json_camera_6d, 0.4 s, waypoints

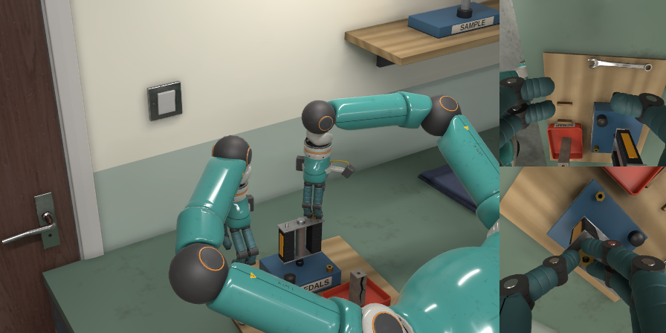R 150 100 1666, 2 88 48, -30 46 -83, 2, tips 0 -11 145, 12 7 146, -12 10 146. L -31 182 1478, 1 87 48, -44 -43 79, 46, tips 0 32 129, 12 -31 131, -12 -31 131. Base. Camera 1962, -1 -87 -49
{"right": {"position": [0.150, 0.100, 1.666], "rotation": [0.953, 0.133, -0.273, -0.303, 0.463, -0.833], "gripper": 0.002, "thumb": [0.000, -0.011, 0.145], "index": [0.012, 0.007, 0.146], "middle": [-0.012, 0.010, 0.146]}, "left": {"position": [-0.031, 0.182, 1.478], "rotation": [-0.899, 0.219, -0.379, -0.438, -0.432, 0.788], "gripper": 0.046, "thumb": [0.000, 0.032, 0.129], "index": [0.012, -0.031, 0.131], "middle": [-0.012, -0.031, 0.131]}, "base": [0.000, 0.000, 0.000]}

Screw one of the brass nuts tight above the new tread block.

{"right": {"position": [0.151, 0.101, 1.665], "rotation": [0.288, 0.456, -0.842, -0.957, 0.151, -0.246], "gripper": 0.000, "thumb": [0.000, -0.005, 0.142], "index": [0.012, 0.003, 0.144], "middle": [-0.012, 0.003, 0.144]}, "left": {"position": [-0.031, 0.182, 1.478], "rotation": [-0.899, 0.219, -0.379, -0.438, -0.431, 0.789], "gripper": 0.047, "thumb": [0.000, 0.032, 0.130], "index": [0.012, -0.031, 0.131], "middle": [-0.012, -0.031, 0.131]}, "base": [0.000, 0.000, 0.000]}
